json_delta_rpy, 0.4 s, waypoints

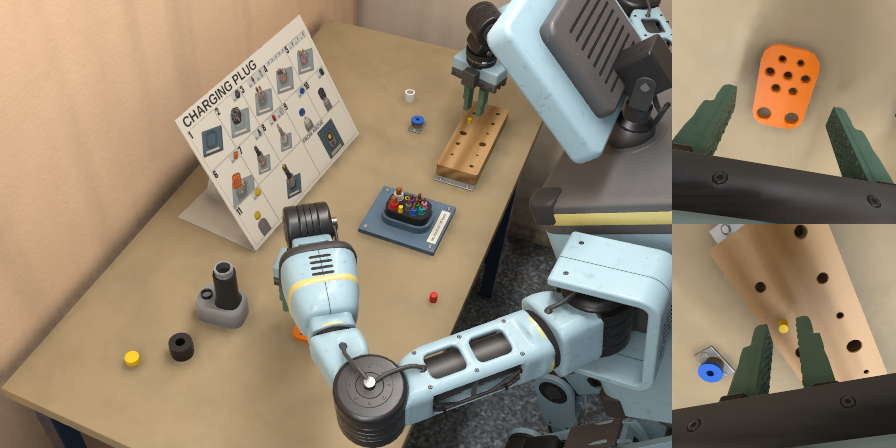R 481 -341 75, 0 0 -100, -98 18 0, 22. L 502 307 46, 0 -1 -100, 96 27 0, 76. Base. Camera 42 988 1091, 36 -60 -71, -86 -52 0

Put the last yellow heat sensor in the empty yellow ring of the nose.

{"right": {"position": {"x": 2.0, "y": 1.0, "z": -20.9}, "rotation": {"roll": -0.2, "pitch": -0.1, "yaw": 0.0}}, "left": {"position": {"x": -0.2, "y": 0.2, "z": -0.5}, "rotation": {"roll": 0.0, "pitch": 0.1, "yaw": 0.0}}}
